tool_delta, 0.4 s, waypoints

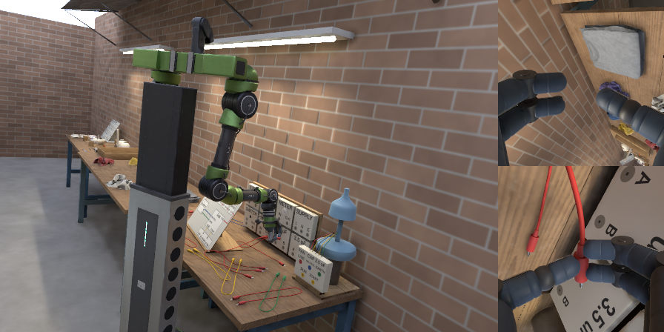R 236 694 1791, 44 84 32, 30 -47 83, 2, tips 0 -9 125, 12 10 130, -12 10 130. L -499 390 2238, 40 66 64, -84 55 -4, 25, tips 0 22 130, 12 -20 130, -12 -20 130. Base. Camera 808, 2 19 98, 99 -13 0

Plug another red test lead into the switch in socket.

R639586503479529450498t500518486i500483488m500482488 L500500500500500500501t500501501i500499500m500500500 B500500500
